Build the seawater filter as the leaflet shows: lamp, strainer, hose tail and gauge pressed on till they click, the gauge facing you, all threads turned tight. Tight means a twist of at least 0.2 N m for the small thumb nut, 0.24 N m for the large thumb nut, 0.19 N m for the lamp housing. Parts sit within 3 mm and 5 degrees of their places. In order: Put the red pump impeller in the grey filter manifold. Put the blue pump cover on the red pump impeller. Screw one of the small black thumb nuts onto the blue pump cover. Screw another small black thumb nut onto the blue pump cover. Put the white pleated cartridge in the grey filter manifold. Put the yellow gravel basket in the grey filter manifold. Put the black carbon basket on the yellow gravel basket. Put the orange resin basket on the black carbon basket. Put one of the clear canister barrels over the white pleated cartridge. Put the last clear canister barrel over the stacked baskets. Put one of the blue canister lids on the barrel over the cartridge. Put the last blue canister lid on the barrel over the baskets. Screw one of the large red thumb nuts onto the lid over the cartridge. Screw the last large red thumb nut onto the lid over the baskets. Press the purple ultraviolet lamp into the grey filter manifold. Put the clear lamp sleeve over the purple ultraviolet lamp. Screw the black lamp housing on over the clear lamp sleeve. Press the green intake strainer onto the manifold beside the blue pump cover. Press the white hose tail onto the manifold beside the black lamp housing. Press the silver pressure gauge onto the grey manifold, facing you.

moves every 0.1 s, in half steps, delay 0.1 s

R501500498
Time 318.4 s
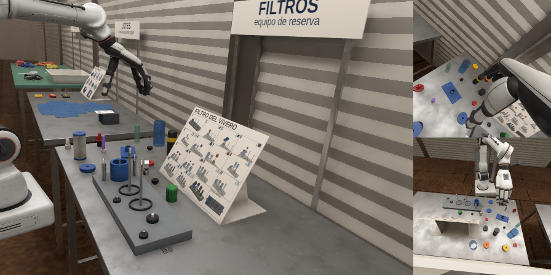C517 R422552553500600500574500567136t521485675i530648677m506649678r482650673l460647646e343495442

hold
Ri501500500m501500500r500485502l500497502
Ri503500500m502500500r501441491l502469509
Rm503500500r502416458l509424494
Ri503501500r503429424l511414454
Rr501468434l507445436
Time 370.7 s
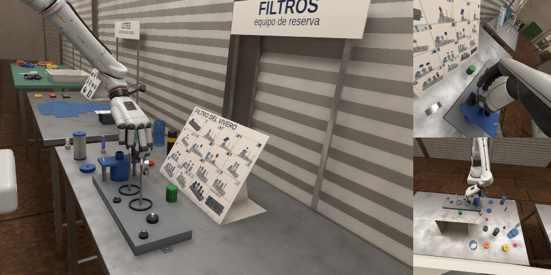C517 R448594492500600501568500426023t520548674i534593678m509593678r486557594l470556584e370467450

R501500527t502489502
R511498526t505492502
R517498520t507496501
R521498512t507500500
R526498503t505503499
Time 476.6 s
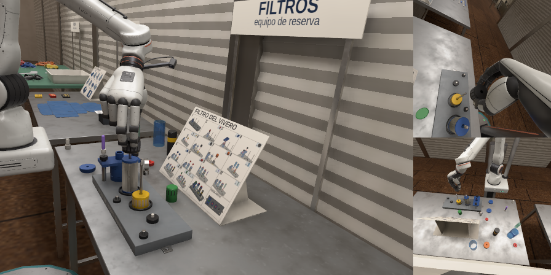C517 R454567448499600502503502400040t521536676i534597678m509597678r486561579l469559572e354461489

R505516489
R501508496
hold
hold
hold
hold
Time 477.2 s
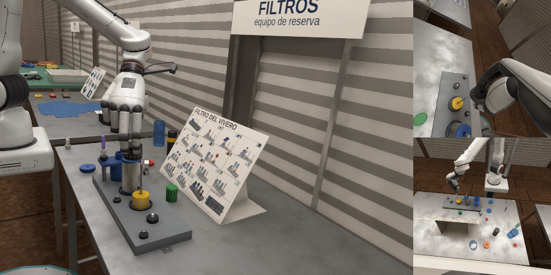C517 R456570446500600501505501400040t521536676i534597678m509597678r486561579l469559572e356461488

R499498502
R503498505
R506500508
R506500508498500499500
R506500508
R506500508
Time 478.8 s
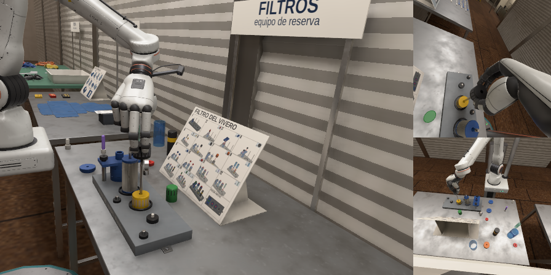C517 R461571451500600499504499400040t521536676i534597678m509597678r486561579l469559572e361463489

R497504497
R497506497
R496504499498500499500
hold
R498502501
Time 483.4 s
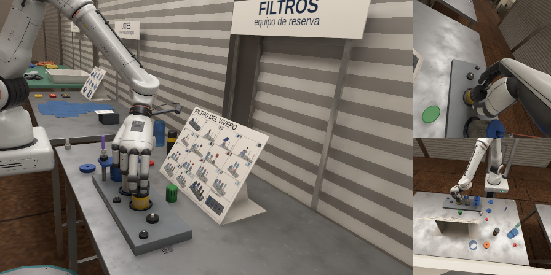C517 R461600451499600499505499400060t521526676i534607678m509607678r486557593l470556585e377468488

R499418502
R501404502
R509404519500498500500
R520418541499494502500t500497500i500503500m500503500
R535436566499490502500
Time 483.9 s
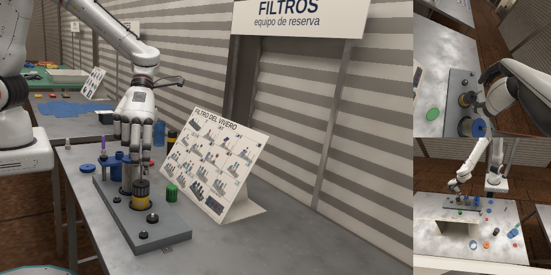C517 R462577454500600499505499400060t521526676i534607678m509608678r486557594l470556585e366464489

R545454584499486502500
R549464591500484500500
R550464593502482501500
R548466593502480501500
R548468593502478501500
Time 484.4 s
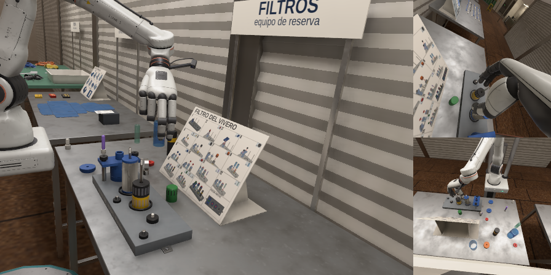C517 R474565476500600497519498402066t521523676i534609678m509610678r486557594l470556585e368464494

R546470594502478499500
R546470594502476499500
R543470596502474499500
R541472597504476499500
R538474600504474499500
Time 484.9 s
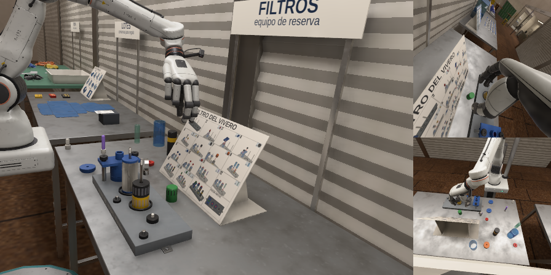C517 R487557502500600498540498408066t521523676i534609678m509610678r486557594l470556585e373467500

R534480601502474499500
R531482602502474499500
R528484606502474499500
R524486607502472499500
R520490605502472499500
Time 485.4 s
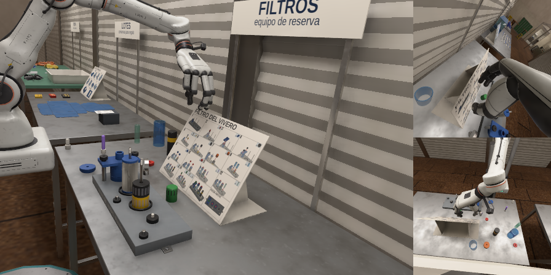C517 R496552530500600498560499420066t521523676i534609678m509610678r486557594l470556585e380471509

R515496606502474499500
R512504610502474499500
R510520605502474499500
R507536598504474499500
R506560587504476499500
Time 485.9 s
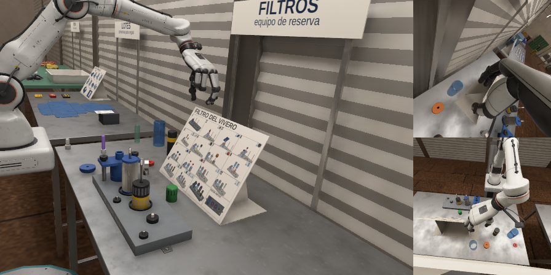C517 R500554559500600498578499437066t521523676i534609678m509610678r486557594l470556585e385478519

R507576571502476499500
R505592555502478499500
R501600540505478497500
R501608527505480497500
R499608516502482499500
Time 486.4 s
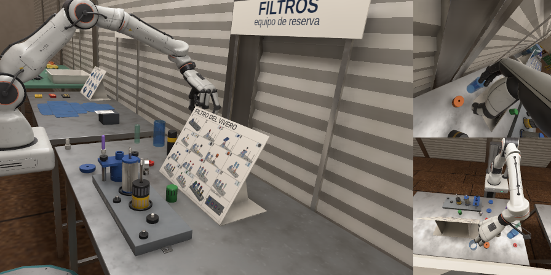C517 R501577576500600499589500455066t521523676i534609678m509610678r486557594l470556585e389484527

R499604510502484499500
R499596504502486499500
R498582499502488499500
R499570498502492499500
R499548496502496499500
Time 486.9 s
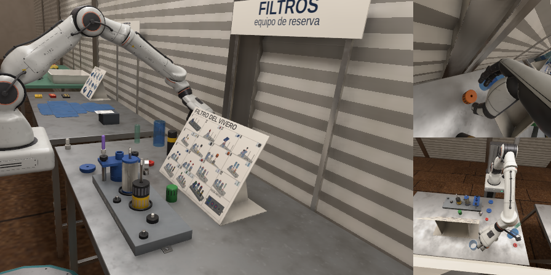C517 R502602579500600499595500468066t521523676i534609678m509610678r486557594l470556585e394490530

R499534498502496499500
R499516498
hold
hold
hold
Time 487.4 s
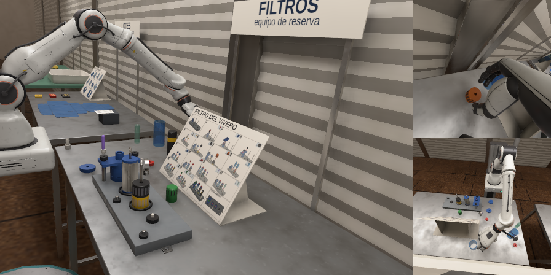C517 R502608578500600500595500470066t521523676i534609678m509610678r486557594l470556585e396492531

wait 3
R499498498
hold
hold
R500510500
R501524502
R500534500
R498532499500500500500t501502500i500498500m500498500
R497526497t501504500i500499500m500499500
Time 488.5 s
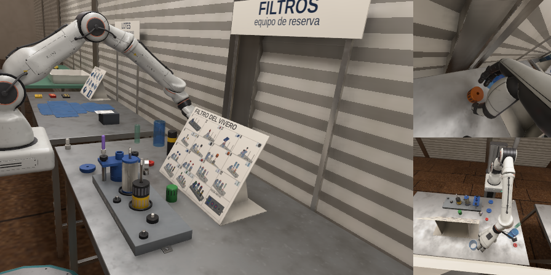C517 R502613579500600500595500470066t521523676i534609678m509610678r486557594l470556585e397495532

R499516498500500500500t501510500i499496500m500496500r500500497l500500497
Rt500501500i500499500m500499500r499500500l500499500
Rt500506500i499496500m500496500r500500498l500500498
R498498499t499500500i500498500m500498500r500500502l500500502
Rt500503500i500496500m500496500
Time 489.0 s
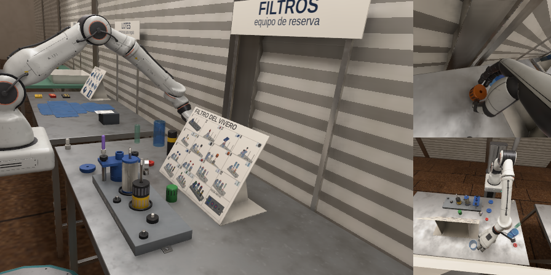C517 R502617579500600500595500470057t522528676i534606678m509607678r486557593l470555584e399497533

Rt500503500i500496500m500496500
Ri500496500m500496500
Rt500503500i500496500m500496500
Rt500503500i500496500m500496500
Rt500503500i500496500m500496500
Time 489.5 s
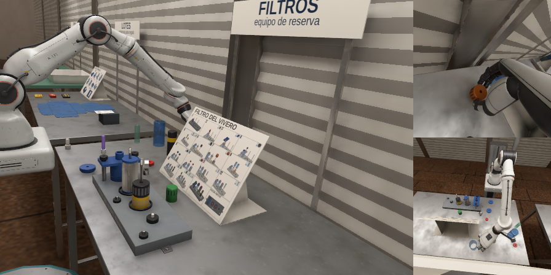C517 R502617579500600500595500470046t522533676i533600678m509601678r486557594l469555585e398497533

Rt500499500i500501500m500496500
Rm500496500
Rt500503500i500498500m500499500l501500499
Rt501512498i500494499m500498499r500501497l501500497
Rt501519496i499490498m500495498r500500496l501501496
Rt501519496i499491498m500493497r500500496
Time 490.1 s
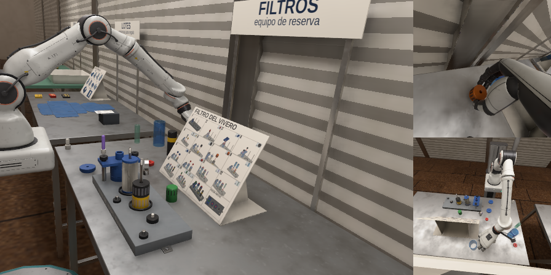C517 R502617579500600500595500470042t522534677i534598678m509597678r486557593l470556584e398497533

Ri499489498m500492497r500500496l501501496
Rr500500496
Rr500500496l501501497
Rt503517496r500501496l500501497
R501494498
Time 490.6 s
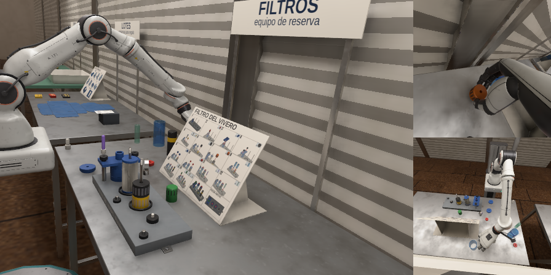C517 R502617579500600500595500470039t521536676i534598678m509596677r486557587l470557578e398497533

R501474498r499501496l500501497
R499448498
R498420499500498500500t503518496m500493498r499501497l500501497
R498404499
R500396500500496500500i498489497r500502498l500501498
